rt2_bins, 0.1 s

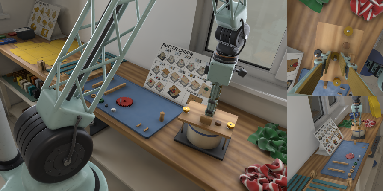R 660 -125 162, 0 0 -100, -97 -23 0, 30. Base. Camera -148 -395 716, 67 53 -53, 65 -76 7

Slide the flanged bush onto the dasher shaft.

0 128 128 128 128 128 128 194 128 128 128
